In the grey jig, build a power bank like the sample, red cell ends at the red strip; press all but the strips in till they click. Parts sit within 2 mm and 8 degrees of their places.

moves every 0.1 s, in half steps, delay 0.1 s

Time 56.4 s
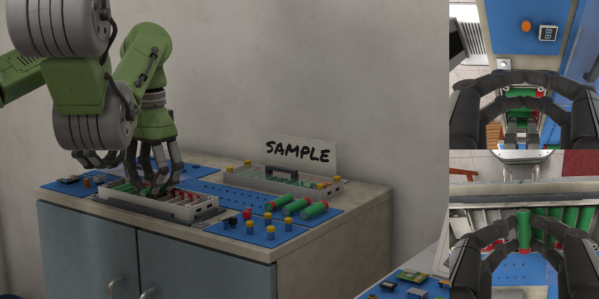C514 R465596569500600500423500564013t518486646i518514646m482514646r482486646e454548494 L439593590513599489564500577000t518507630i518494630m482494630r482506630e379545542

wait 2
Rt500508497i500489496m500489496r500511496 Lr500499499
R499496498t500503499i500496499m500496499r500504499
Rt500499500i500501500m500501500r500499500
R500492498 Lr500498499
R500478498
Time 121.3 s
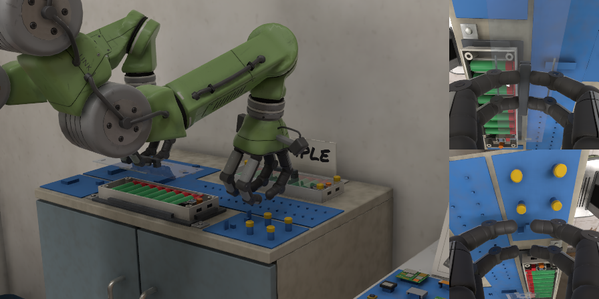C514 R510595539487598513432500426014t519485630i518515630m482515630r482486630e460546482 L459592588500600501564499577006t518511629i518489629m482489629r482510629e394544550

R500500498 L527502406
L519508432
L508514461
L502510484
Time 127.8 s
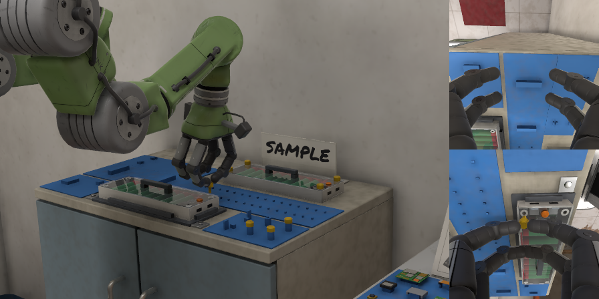C514 R487593560486598511436500423007t518489631i518512632m482506630r482496630e458547487 L430588630500600500564500577059t518538639i518462638m482462639r482537638e391539565

R500508498
R499506498i499484490m500487492
hold
hold
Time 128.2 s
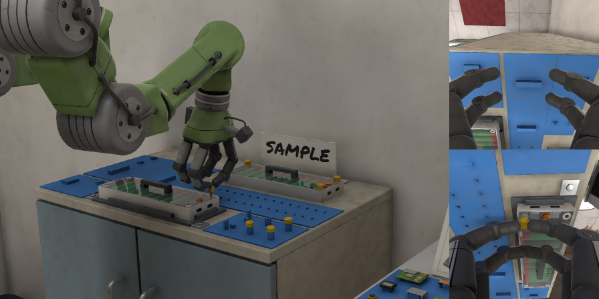C514 R487594560486598511436500423007t518489631i518512632m482506630r482496630e458547487 L430588630500600500564500577059t518538639i518462638m482462639r482537638e391539565

Ri499484489
hold
R500500500
R500504500i499484489
R498508500i499484489
R499510498i499484489
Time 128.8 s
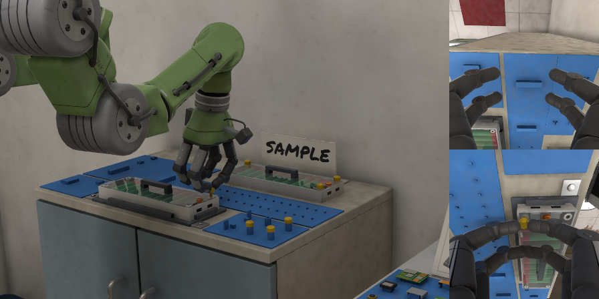C514 R487595560486598511436500423007t518489631i518512631m482506630r482496630e458547487 L430588630500600500564500577059t518538639i518462638m482462639r482537638e391539565

R499512498i499484490
R499512498i499484489
R499514498t501509495i498483490
R497518497i498483490
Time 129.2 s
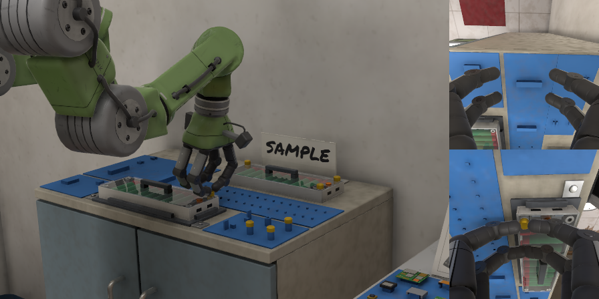C514 R487597560487598512436500423007t518489630i518512631m482506630r482496630e458547487 L430588630500600500564500577059t518538639i518462638m482462639r482537638e391539565

R497520495i498483491
Ri498484491
hold
hold
R499508498t500505498i500491497m500493496r500507496
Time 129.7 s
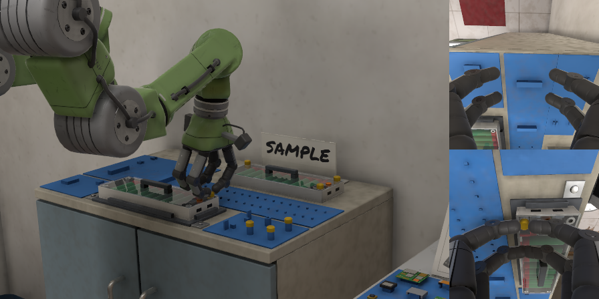C514 R487597560487599512436501423008t519489629i518513629m482506630r482496630e458548487 L430588630500600500564500577059t518538639i518462638m482462639r482537638e391539565

R499500498t500500501i500499500m500499500r500501500
R500496498t500499500i500500501m500501500r500499500
R500490498t500498500i500502500m500501500r500499500
R499474498t500497500i500502500m500502499r500498499
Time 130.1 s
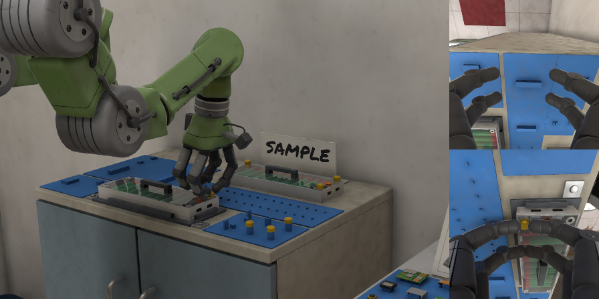C514 R487597560486598511436500423008t519489630i518513630m482508631r482494631e458548487 L430589630500600500564500577059t518538639i518462638m482462639r482537638e391539565

R502462492t500496500i500503499m500502499r500498499
R517468463i500502500m500506500r500492500
R534480430t500499500i500500501
R547490409t500500501m500505501
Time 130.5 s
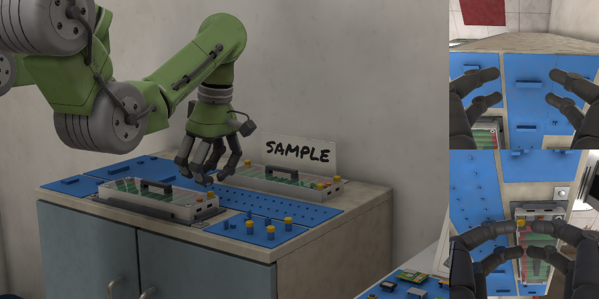C514 R490590555486598512436500423015t519485630i518516630m482511630r482490630e458546486 L430588630500600500564500577059t518538639i518462638m482462639r482537638e391539565

R551498399r500497500
R548504405
R543512418
R527522447
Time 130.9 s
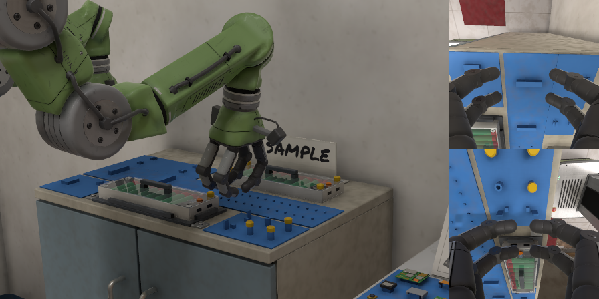C514 R501590535486598512436500423014t519485631i518515631m482515631r482485631e454545478 L430588630500600500564500577059t518538639i518462638m482462639r482537638e391539565

R512530474
R502520490
R499506498
hold
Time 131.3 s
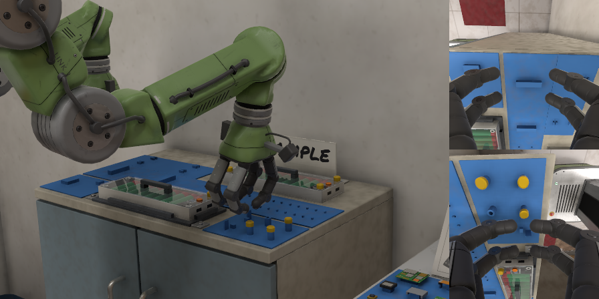C514 R504595530486598512436500423014t519485631i518515631m482515631r482485630e452546476 L430588630500600500564500577059t518538639i518462638m482462639r482537638e391539565

hold
R499508498
R499518498
R499520498
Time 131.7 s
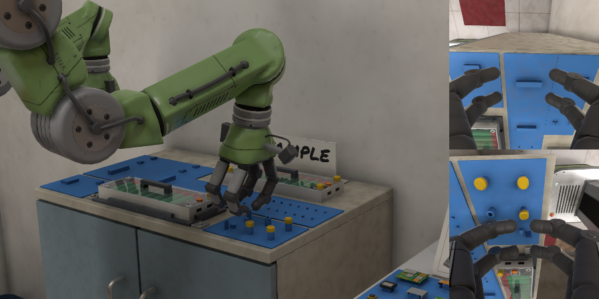C514 R504596530486598511436500423014t519485631i518515631m482515631r482485630e452546476 L430588630500600500564500577059t518538639i518462638m482462639r482537638e391539565

R498518500
R499514498
R499510498
hold
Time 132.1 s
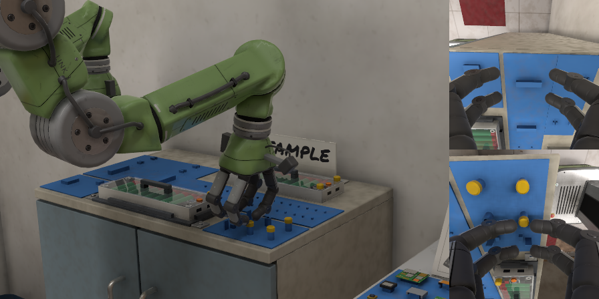C514 R504600530486598511436500423014t519485631i518515631m482515631r482485630e452547476 L430588630500600500564500577059t518538639i518462638m482462639r482537638e391539565

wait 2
Rt499506500i500495500m500495500r500505500
hold
Ri500495500m500495500r500505500
Rt500499500i500499500m500495500r500505500
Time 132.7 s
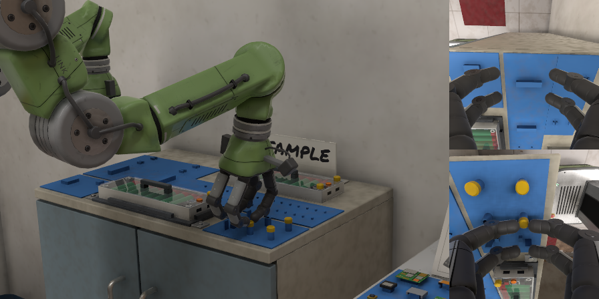C514 R504600530486598511436500423008t518489631i518512631m482512631r482488631e452547475 L430588630500600500564500577059t518538639i518462638m482462639r482537638e391539565

Ri500499499m500495500r500505500
Rm500495500r500505500
Rt500503498i500496497m500498498r500502498
Rt500504498i500494497m500496497r500504497
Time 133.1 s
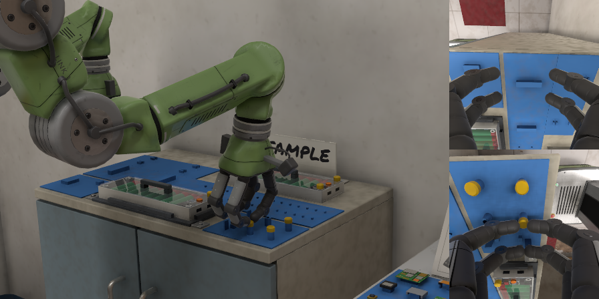C514 R503600530486598511436500423008t518488631i518511631m482507631r482493631e451547475 L430588630500600500564500577059t518538639i518462638m482462639r482537638e391539565

R500496500t500505497i500492496m500495496r500505496
R500490500t500506497
R499480498i500491496m500494497r500506497
R499466498t500507496i500490495m500494496r500506496
